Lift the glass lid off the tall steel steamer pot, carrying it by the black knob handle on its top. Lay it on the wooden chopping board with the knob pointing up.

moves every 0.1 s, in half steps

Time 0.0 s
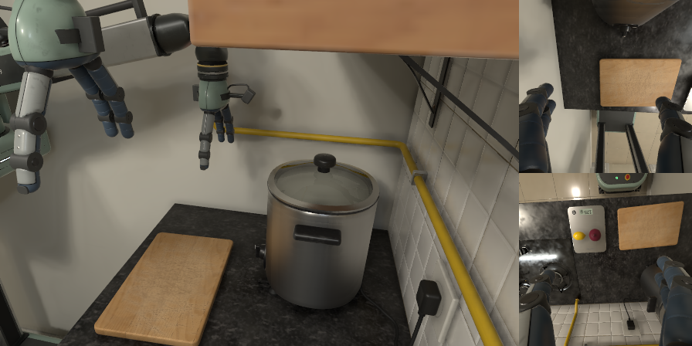C527 R450538340500600500520500598126t500425646i512574647m488574647e427487344 L476571423500600500480500402126t500575645i512426647m488426647e452515428

R500498500 L500498500t500499500i500501500m500501500
L500492500499500498500t500488500i500512500m500512500
L502480499498500491500i500512500m500512500
L507462496497502485500t500489500i500511500m500511500
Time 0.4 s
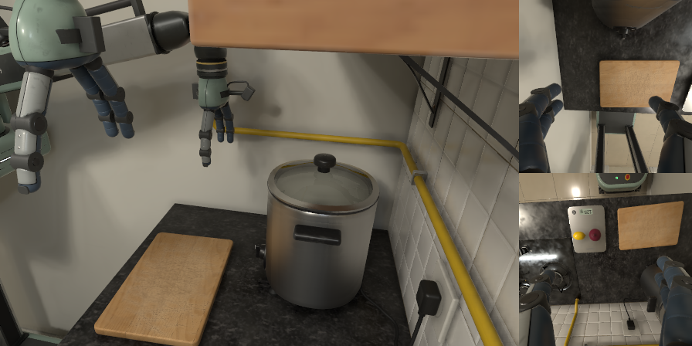C527 R450538340500600500520500598126t500425646i512574647m488574647e428487344 L476569423503600499480500402110t500564646i512437647m488437647e451515428

L514446491495502478500t500493499i500511499m500511499
L531436483493502470500t500494500i500511500m500511500
L545432474492502463500t500494500i500511500m500511500
L562438465491502459500t500494500i500512500m500512500
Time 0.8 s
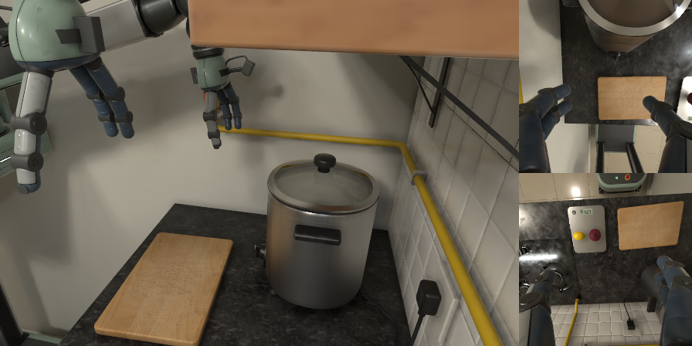C527 R450538340500600500520500598126t500425646i512574647m488574647e428487344 L483559419521598495479500402091t500557646i512449647m488449647e447507428

L573450460490502456500t500493500i500505500m500505500
L582464456490504456500t500492500i500505500m500505500
L587478455490504456500t500491500i500503500m500503500
L589490453490504456500t500499500i500504500m500504500
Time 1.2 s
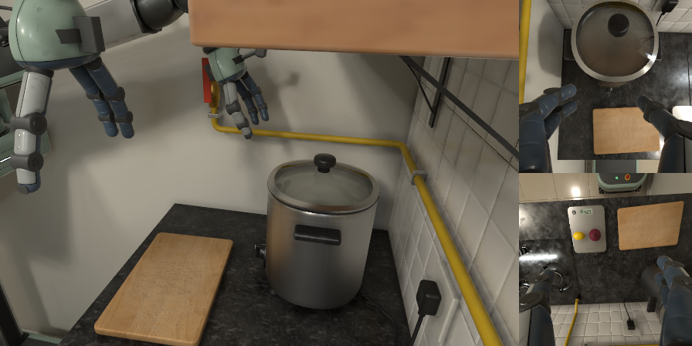C527 R450538340500600500520500598126t500425646i512574647m488574647e428487344 L498553411545589489477500403076t500548646i512455647m488455647e447505424

L589500453490502455500t500487500i500514499m500514499
L582510458490502456500t500498500i500501500m500501500
L573516462491502461500t500497500i500501500m500501500
L558518471493502470500i500494500m500494500
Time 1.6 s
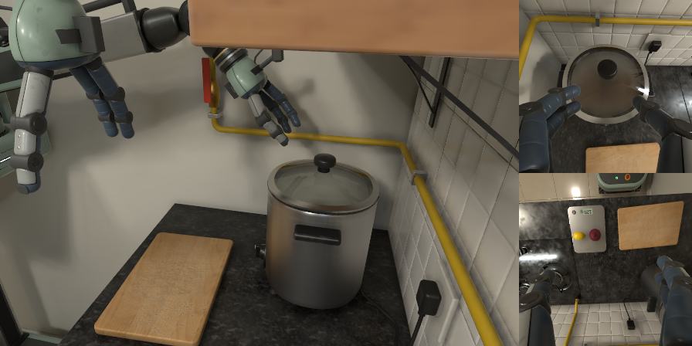C527 R450538340500600500520500598126t500425646i512574647m488574647e427487344 L512554404565575484476500403067t500544646i512460647m488460647e449513421

L544518480495502476500i500496500m500496500
L528514488497502485500
hold
hold
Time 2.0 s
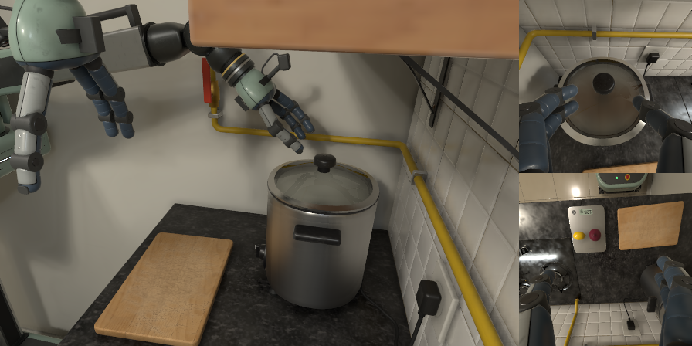C527 R450538340500600500520500598126t500425646i512574647m488574647e428487344 L517556402570569482475500403070t500544646i512457647m488457647e451519419

hold
L500500500t500499500i500501500m500501500
L511508498t500495500i500505500m500505500
L524518493
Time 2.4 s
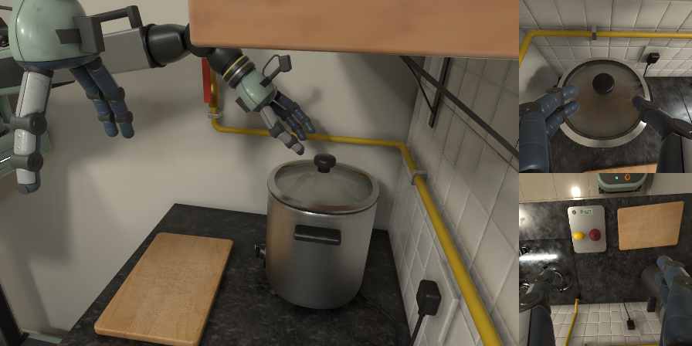C527 R450538340500600500520500598126t500425646i512574647m488574647e428487344 L518557401570569482475500403066t500542646i512459647m488459647e451519419

L537530490i500505500m500505500
L544536488t500495499i500505500m500505500
L542536489t500495499i500505500m500505500
L535532492t500495500i500505500m500505500
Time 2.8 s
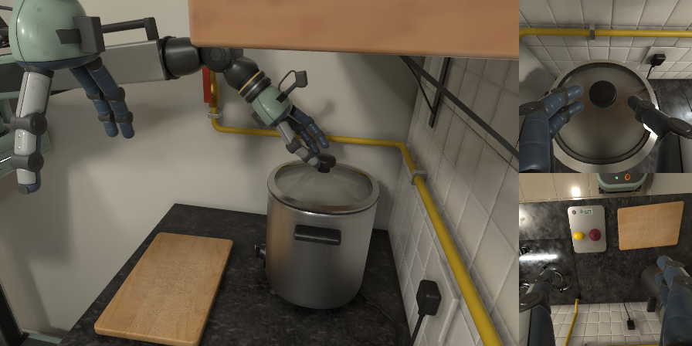C527 R450538340500600500520500598126t500425646i512574647m488574647e428487344 L526564399570569482475500403055t500536645i512464647m488464647e458524417

L526524494t500495500i500505500m500505500
L519518496t500495500i500505500m500505500
L511510496t500495500i500505500m500505500
Lt500495500i500505500m500505500
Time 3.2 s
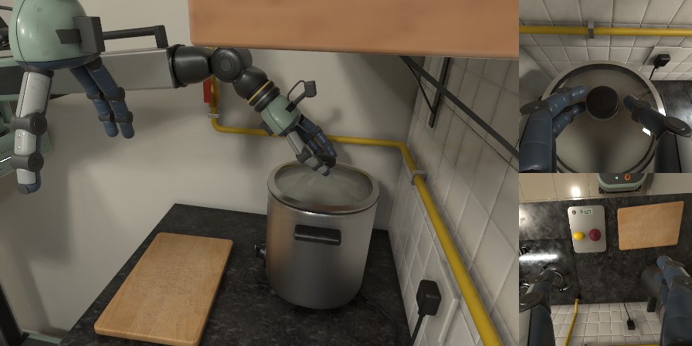C527 R450538340500600500520500598126t500425646i512574647m488574647e428487344 L529567399570569482475500403044t500531645i512470647m488470647e462528416

Lt500495500i500505500m500505500
Lt500495500i500501500m500505500
Lt500495500m500505500
Lt500501500i500499500m500505500
Lt500496499i500505499m500503499
Lt500488496i500512497m500509497
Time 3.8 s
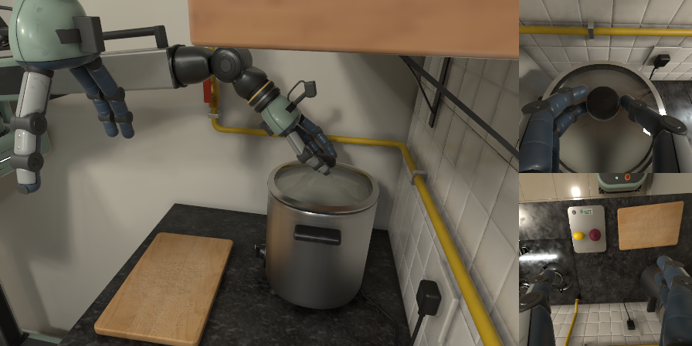C527 R450538340500600500520500598126t500425646i512574647m488574647e428487344 L529567399570569482475500403037t500527646i512471647m488474647e462528416

Lt500479492i500517495m500515495
Lt500478492i500517496m500516495
hold
Li500516496
L500492502
L498488501
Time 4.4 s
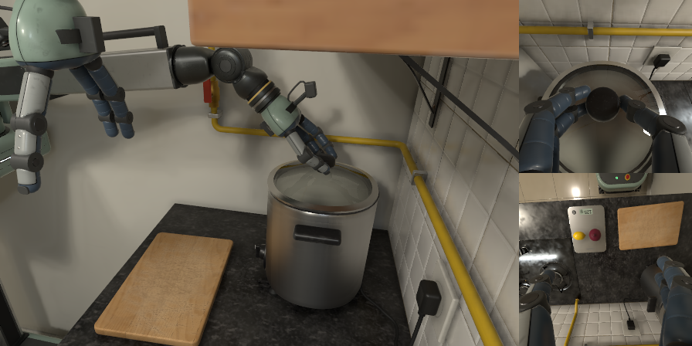C527 R450538340500600500520500598126t500425646i512574647m488574647e428487344 L529567398570569482475500403033t500524645i512473646m488476646e462528416

L498478501
L494468501
L490460500
L485458501
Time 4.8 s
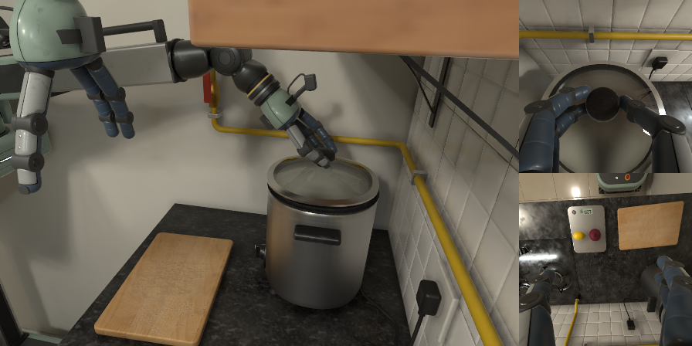C527 R450538340500600500520500598126t500425646i512574647m488574647e428487344 L529563399570569482475500403033t500524645i512473646m488476646e462524416

L484462500
L484470500
L488482499
hold
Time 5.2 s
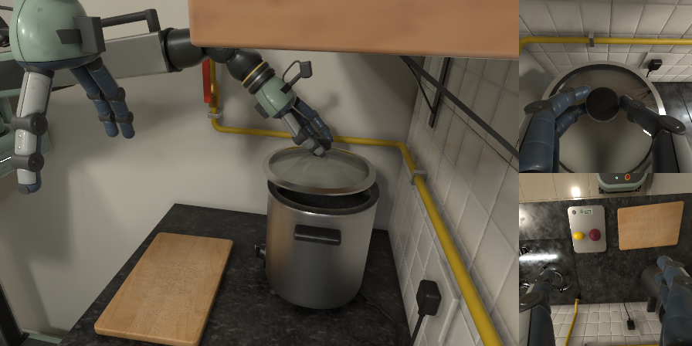C527 R450538340500600500520500598126t500425646i512574647m488574647e428487344 L526558398570569482475500403033t500524645i512473646m488476646e459520416

hold
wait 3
L498492501
hold
hold
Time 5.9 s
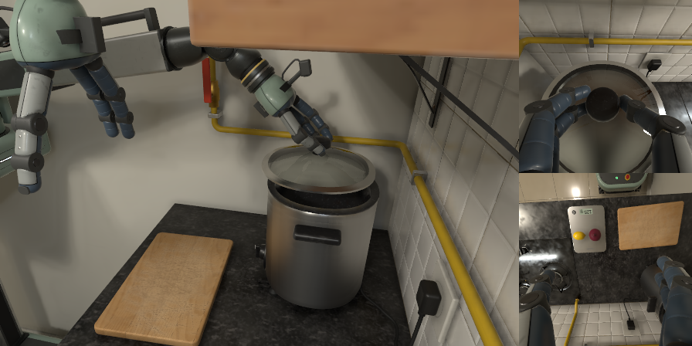C527 R450538340500600500520500598126t500425646i512574647m488574647e428487344 L526558398570569482475500403033t500524645i512473646m488476646e459520416

L496494501
hold
hold
L484494498
L467492498
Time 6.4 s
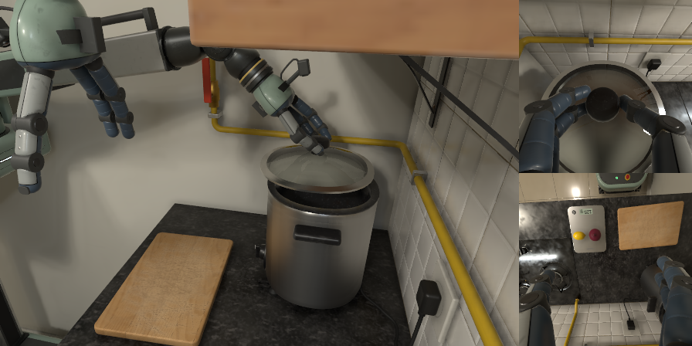C527 R450538340500600500520500598126t500425646i512574647m488574647e428487344 L525558398570569482475500403032t500524645i512473646m488476646e459520416

L441486496500498500500
L421482494500496500500
L399478490
L383478491500496500500
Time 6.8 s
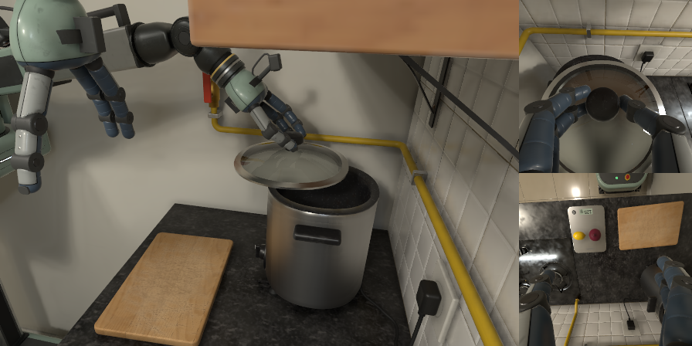C527 R450538340500600500520500598126t500425646i512574647m488574647e428487344 L511555397571568483476500403032t500524645i512473646m488476646e447519415

L373478490500494500500
L369480489500494500500
L369490489500494500500
L369502489500494500500
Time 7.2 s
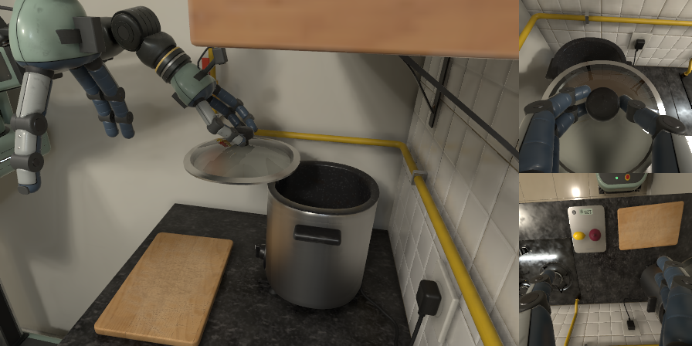C527 R450538340500600500520500598126t500425646i512574647m488574647e428487344 L488553396572568485480500402032t500524645i512473646m488476646e425517414

L375522491500494500500
L381544490500494500500
L397570492500492502500
L411590493500492502500
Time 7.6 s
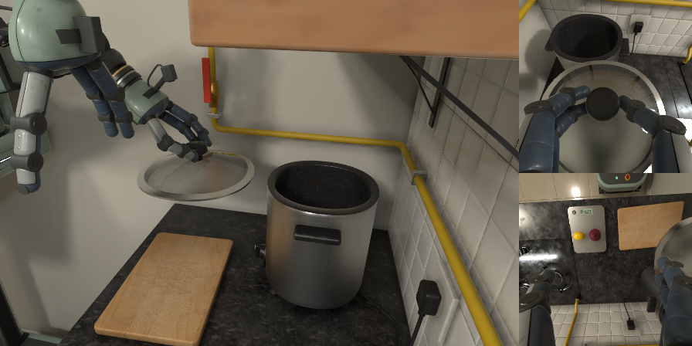C527 R450538340500600500520500598126t500425646i512574647m488574647e428487344 L468562394572568488484500401032t500524645i512473646m488476646e404524413

L429604495500494500500i500517495
L441612496500494500500
L455618498
L462622497500494502500
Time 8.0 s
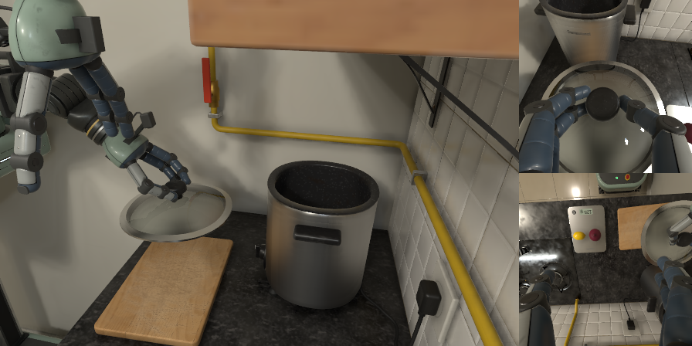C527 R450538340500600500520500598126t500425646i512574647m488574647e428487344 L459583394573568491488500401032t500524645i512473646m488476646e393540412

L469624499
L474622498500496500500
L478616499502496500500
L480608499
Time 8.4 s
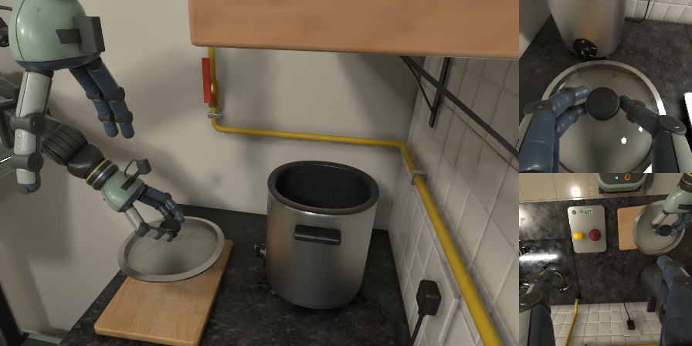C527 R450538340500600500520500598126t500425646i512574647m488574647e428487344 L455605393573568493490500400032t500524645i512473646m488476646e389557411

L486590499500496502500
L488572499
L492552500
L494540501
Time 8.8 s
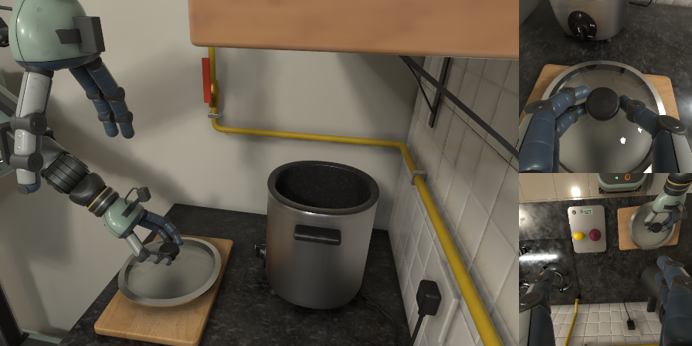C527 R450538340500600500520500598126t500425646i512574647m488574647e428487344 L453618393573568494492500400032t500524645i512473646m488476646e388568410

L498528501
L498520501
L498510501
hold
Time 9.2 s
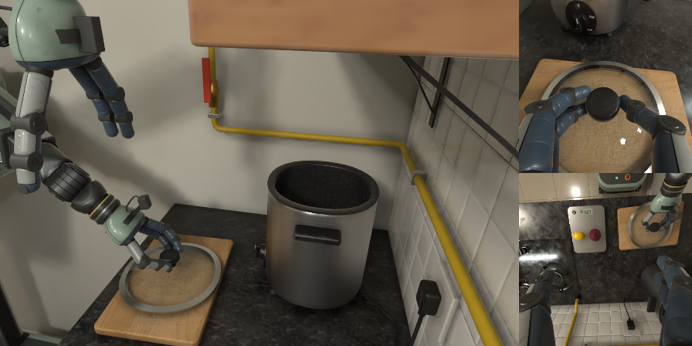C527 R450538340500600500520500598126t500425646i512574647m488574647e428487344 L453621393573568494492500400032t500524645i512473646m488476646e388572410

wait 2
L500500500t500490497i500509498m500508499
Lt500501500i500501500m500501500
L500498500t500502500i500498500m500498500
Lt500504500i500496500m500496500
L500496500t500511500i500490500m500489500
